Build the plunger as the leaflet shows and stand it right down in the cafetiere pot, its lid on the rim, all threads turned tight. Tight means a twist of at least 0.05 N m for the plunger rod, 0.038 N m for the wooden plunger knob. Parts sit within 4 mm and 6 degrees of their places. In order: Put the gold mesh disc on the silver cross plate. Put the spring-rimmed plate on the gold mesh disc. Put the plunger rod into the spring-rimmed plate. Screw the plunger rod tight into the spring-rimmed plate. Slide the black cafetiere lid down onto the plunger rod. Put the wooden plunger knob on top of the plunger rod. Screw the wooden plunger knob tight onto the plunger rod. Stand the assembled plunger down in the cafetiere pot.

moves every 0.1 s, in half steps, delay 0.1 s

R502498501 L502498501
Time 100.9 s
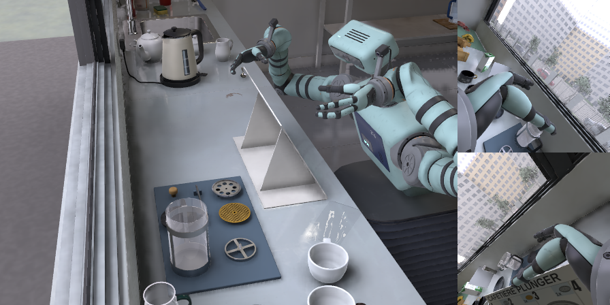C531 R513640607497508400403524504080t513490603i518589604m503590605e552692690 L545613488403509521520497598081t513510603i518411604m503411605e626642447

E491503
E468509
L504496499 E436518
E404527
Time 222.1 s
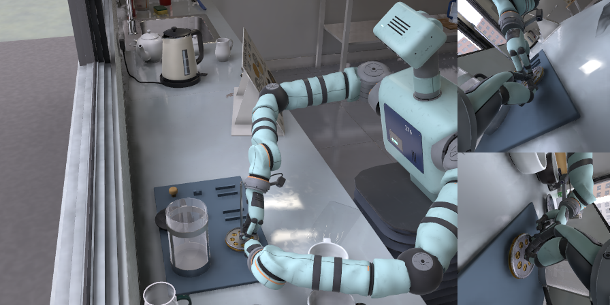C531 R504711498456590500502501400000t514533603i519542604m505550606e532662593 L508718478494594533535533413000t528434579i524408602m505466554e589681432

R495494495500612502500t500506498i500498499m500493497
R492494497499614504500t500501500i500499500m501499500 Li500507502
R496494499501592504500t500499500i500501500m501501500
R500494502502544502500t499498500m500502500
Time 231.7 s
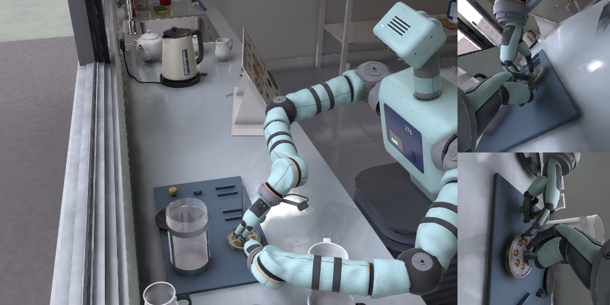C531 R504711498463589526444500417012t512527605i520551605m505551605e534664581 L508718478494594533535533412000t528434579i525408602m505466554e589681432

R503498508500396498500m501501500
R499498510500402498500t500502501i500500501m501498500
R495496509498406500500t500505500i500497501m501495500
R493496507498406500500t500506500m500495500 Li499506503
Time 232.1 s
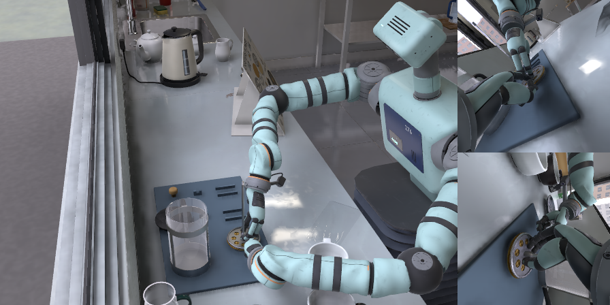C531 R504711499456589493520502402017t512524605i520554605m505554605e532663595 L508718478494594533535533412000t528434579i524408602m505466554e589681432

R493498505498404498500t500506500i500494500m500495500
R497498504498400498500t500505500i500494500m499500500
R499496504496414497500t500502499i500498499m500499499 Li499505502
R502498500496454497500t501508497i500497498m500496498
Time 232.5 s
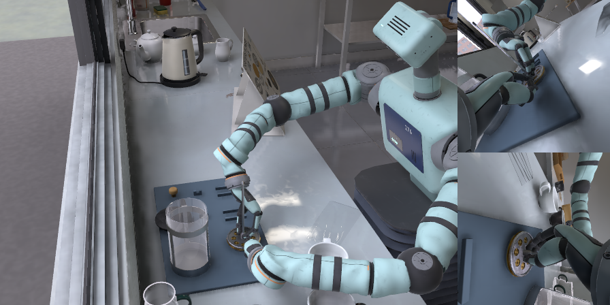C531 R503711499473589464581501441007t512529605i520549606m505549606e534670587 L508718478494594533535533412000t528434579i524408602m505466554e589681432

R504498499500506500500t502514494i499495497m500493497 Li499504501
R504496499504560503500t502518493i499493497m499493497
R506496499502594502500
R508496499498598500500 Li499506502
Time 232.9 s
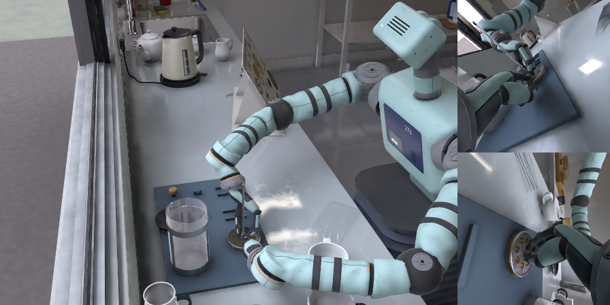C531 R503711499472590465580501440004t513531604i520549605m505547604e534670587 L508718478494594533535533412000t528434579i524407602m505466554e589681432

R506496497498592500500t501515495
R505498495498588500500i498493498
R505498493498588500500t501515494e501492476
R501496494498594500500e506514452
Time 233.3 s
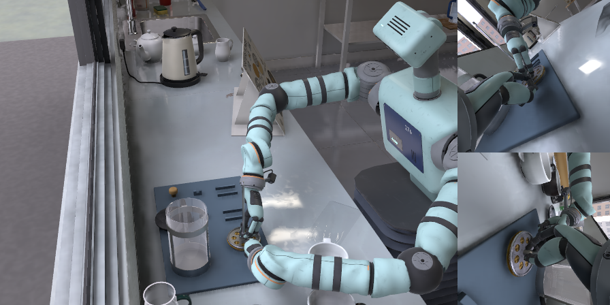C531 R504711499456589492520501402004t512531604i520548605m504547604e531662595 L508718478494594533535533412000t528434579i524408602m505466554e589681432

R497496494500606502500
R495496493500614502500
R495496493500614502500
R497496496502596502500e536488396
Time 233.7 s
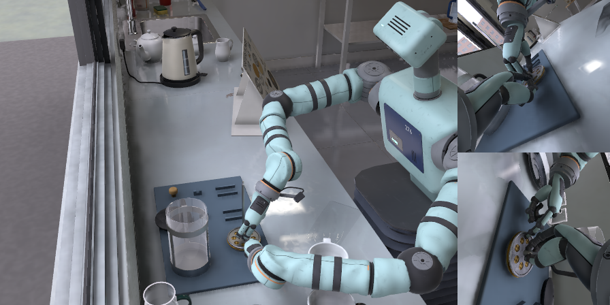C531 R504711498464590524445500416004t511531604i520547605m504547604e534663581 L508718478494594533535533412000t528434579i524408602m505466554e589681432

R500496500503552504500
hold
hold
Rt503511496i499496499m501496498
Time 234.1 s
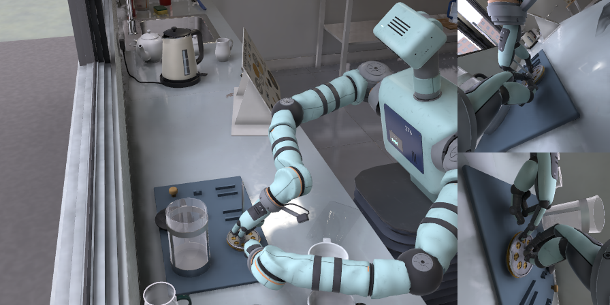C531 R504711498476589539415500448004t511531604i520547605m504547604e539662568 L508718477494594533535533413000t528434579i524407602m505466554e589681432

R500496502
Rt502507498i499498499m500498499
R502496502500498500500t500502500i500499500m499499500
R502498502500496500500t499500500i500500499m499500500
